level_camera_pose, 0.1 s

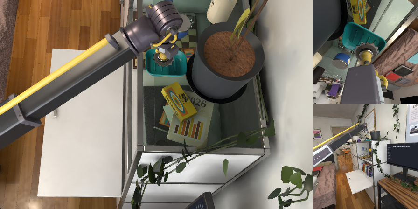R 158 951 588, 14 99 8, -75 16 -64, 0. Camera 1782, 13 90 41, 99 -14 0
R540738397514599508425516436000

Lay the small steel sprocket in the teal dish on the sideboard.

R541740398509599505424510435000
